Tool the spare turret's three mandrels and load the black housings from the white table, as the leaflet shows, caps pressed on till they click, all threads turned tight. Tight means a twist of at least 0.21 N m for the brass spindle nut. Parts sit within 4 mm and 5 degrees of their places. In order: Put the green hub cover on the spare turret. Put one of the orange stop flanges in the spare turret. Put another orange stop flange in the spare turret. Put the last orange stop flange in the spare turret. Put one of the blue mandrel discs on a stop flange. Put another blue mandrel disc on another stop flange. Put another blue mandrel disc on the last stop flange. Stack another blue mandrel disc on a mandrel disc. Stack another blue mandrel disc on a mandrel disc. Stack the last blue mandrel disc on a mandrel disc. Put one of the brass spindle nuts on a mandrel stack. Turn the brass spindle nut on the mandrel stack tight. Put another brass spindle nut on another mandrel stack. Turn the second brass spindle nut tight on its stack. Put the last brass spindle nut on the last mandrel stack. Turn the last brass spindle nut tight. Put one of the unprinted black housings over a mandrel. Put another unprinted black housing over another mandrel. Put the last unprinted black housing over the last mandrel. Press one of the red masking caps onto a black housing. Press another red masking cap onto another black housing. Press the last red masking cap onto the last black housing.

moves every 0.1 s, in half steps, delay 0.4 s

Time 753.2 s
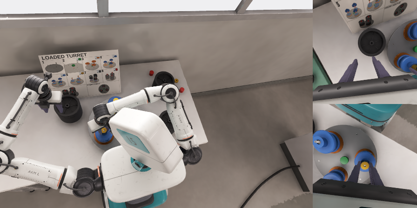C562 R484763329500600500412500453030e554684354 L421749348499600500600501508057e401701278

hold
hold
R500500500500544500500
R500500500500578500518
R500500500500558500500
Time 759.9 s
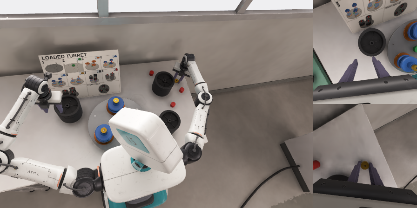C562 R601796443500600500594500467030e615723370 L421749347499600500600500508057e400701278

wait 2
R500482500
R500458500
R498426499
R496404494500498500500
R490394486498492499500
R484396475498486499500e514448486
R469408457500478500500e534452478
R458422440499470502500e541464477
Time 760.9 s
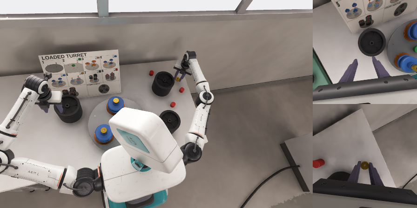C562 R601788444500600501594500467030e615719369 L421749348499600500600501509057e400701278

R452438429497462501500e539476474
R444452422497458501500e534480478
R439468416498456499500
R437478411498454499500
R435486410497452501500
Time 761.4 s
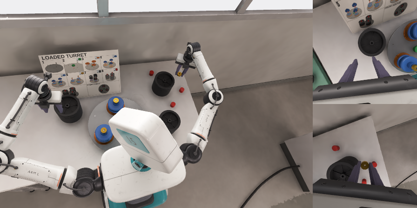C562 R595761434500600501599500483030e622707365 L421749347500600500600500509057e400701278

R435494410497452501500
R435500410497452501500
R433502409497450501500
R433506409496450500500e490494505
R433508411496452500500e485490507
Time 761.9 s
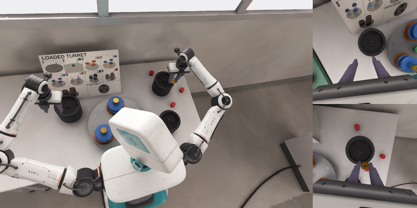C562 R579753411501600502597499525030e631703360 L421749347500600500600500508057e400700278

R433508411497452501500
R433508409497452501500
R433508409497452501500
R433508409497452501500
R433508409497452501500e446484520
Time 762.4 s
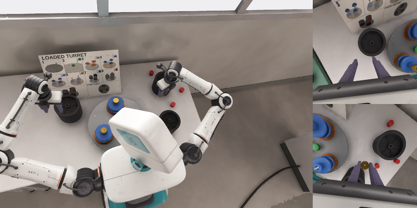C562 R562754387501600501576499565030e629702360 L421749347499600500600500509057e400701278

R435508410497452501500e439482520
R436508413497452501500e431484519
R439506416499454502500
R450504433499464502500
R467504456497476501500
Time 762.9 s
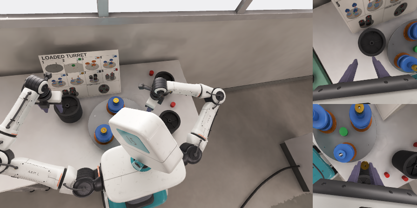C562 R544756362501600501539499592030e618699365 L421749348499600500600501508057e400701278

R484502479
R496500494
hold
R500500500
R500502500
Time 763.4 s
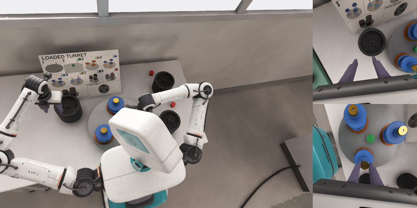C562 R530757343500600500504500600030e600696369 L421749347499600500600501508057e400701278

R500512500
R500522500
R500524500
R500518500
R500510500
hold
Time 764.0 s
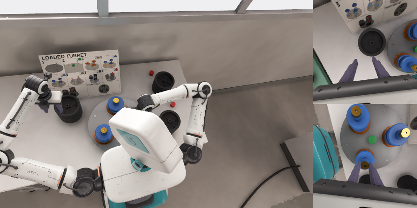C562 R530758342500600500503500600030e600697369 L421749347499600500600501508057e400701278

hold
R499504502500544500500
R499504502500588500500e503476491
R499504502500604500500
R500504500500606500500
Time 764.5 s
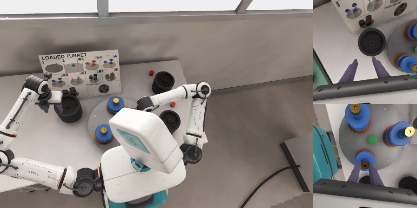C562 R530762342500600500503500600030e600699370 L421749347499600500600501508057e400701278

R500504500500608500500e502472488
R500504500500608500500
R500504500500606500500e501470485
R498504499500606500500
R498504499500608500500
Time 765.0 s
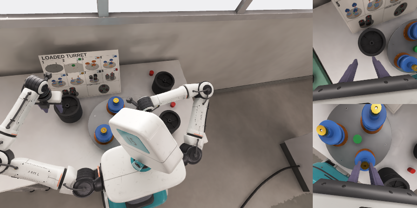C562 R530762342500600500575500566030e601694368 L421749347499600500600501509057e400701278

R498504499500608500500e498468482
R498504499500606500500
R498504499500606500500e497466480
R498504499500608500500
R498502499500608500500
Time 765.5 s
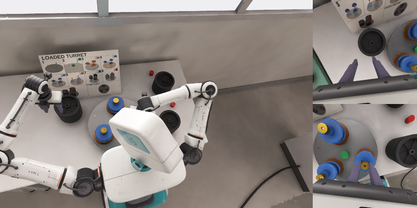C562 R530762342500600500596500473030e601686364 L421749347499600500600501508057e400701278

R497502501500606500500e494466476
R497502501500606500500
R497502501500608500500e491462471
R497502501500608500500
R497502501500608500500
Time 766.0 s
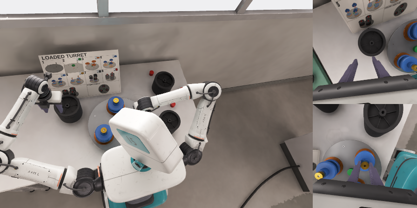C562 R530762342500600500529500404030e601677359 L421749347499600500600501508057e400701278

R497502501500606500500e488462464
R497502501500606500500
R497502501500608500500
R497502501500608500500
R497502501500606500500e486474469
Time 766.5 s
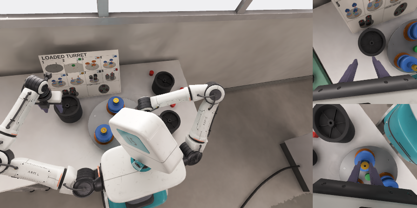C562 R530762342500600500436500424030e599667351 L421749347499600500600501508057e400701278

R497502501500606500500e492490486
R497502501500608500500e498496495
R499502502500608500500e498500499
R499502502500600500512e496496494
R499502502500562500500
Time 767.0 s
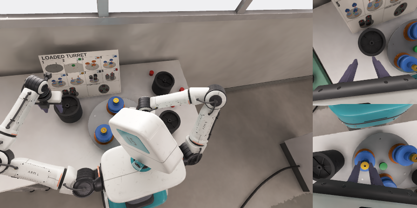C562 R530762342500600500401500512030e596659341 L421749347499600500600501509057e400701278

R499502502500522500500
hold
hold
hold
hold
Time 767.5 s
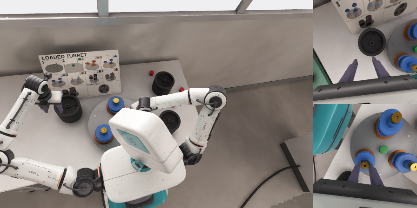C562 R530762342500600500438500578032e595657339 L421749347499600500600501508057e400701278

hold
R500500500500456500500
R500500500500412500500
R500500500500396500500
R500500500500394500500
R500500500500392500500
R500500500500394500500
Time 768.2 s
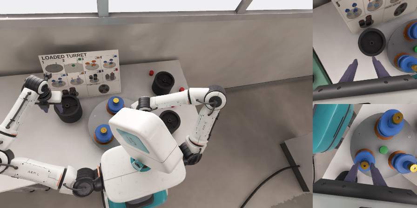C562 R530762342500600500429500570042e596658341 L421749347499600500600500508057e400701278

R500500500500394500500
R500500500500394500500e507532526
R500502500499394502500
R500500500499394502500
R500500500500394500500
